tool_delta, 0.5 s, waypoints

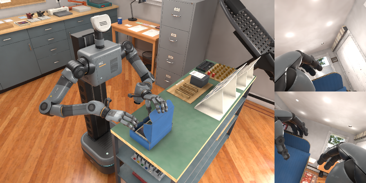R -20 747 723, 72 68 -14, 53 -67 -52, 69, tips 17 4 123, 27 89 125, 6 90 125, -16 90 121. L 107 696 751, 24 52 -82, -41 82 40, 85, tips 16 4 124, 28 -97 125, 6 -98 125, -17 -97 121. Base. Camera 1786, 1 59 81, 100 -1 0

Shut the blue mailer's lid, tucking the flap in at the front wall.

R498503500501499500501t500500500i500501500m500500500r500501500 L497504447498501499501t500500500i500500500m500500500r500500500 B500500500
